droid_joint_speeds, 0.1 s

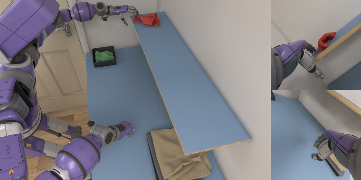R joints 111 80 -109 125 66 -37 27, 421 -236 923, -4 8 -100, 87 49 0, 28, tips 15 25 124, 21 68 125, 4 68 125, -12 69 122. L joints 86 75 -62 68 134 -19 -58, 639 527 1088, 64 -2 -76, -75 14 -64, 90, tips 15 6 124, 21 -99 125, 4 -99 125, -13 -100 122. Torso joints 452. Base. Camera 416 -625 1700, 13 64 -76, 97 -23 -3

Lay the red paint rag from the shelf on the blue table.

[0.00, 0.00, 0.00, 0.00, 0.00, 0.00, 0.00, 0.71, 0.000, 0.000, 0.000, 0.000, 0.000, 0.000, 0.000, 0.000, 0.000, 0.000, 0.000, 0.000, -0.12, -0.03, 0.07, 0.00, 0.08, 0.04, -0.11, 0.06, 0.000, 0.000, 0.000, 0.000, 0.000, 0.000, 0.000, 0.000, 0.000, 0.000, 0.000, 0.000, 0.000, 0.000, 0.000, 0.00]
